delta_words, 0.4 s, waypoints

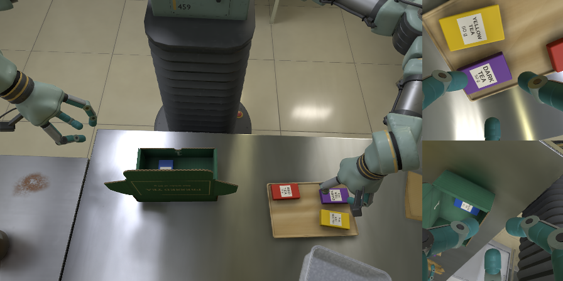R -290 594 329, 42 91 -2, 5 0 100, 32, tips 0 -24 147, 21 12 147, -21 12 147. L 347 705 220, 0 100 0, -99 0 -15, 58, tips 0 37 147, 32 -18 147, -32 -19 146. Base. Camera 789, 2 89 45, 100 -2 0

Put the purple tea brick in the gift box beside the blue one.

R right 0t500500500i500500500m500500500 L left 1 down 52 near 1 cw 7 open 1t500500500i500500500m500500500 B500500500
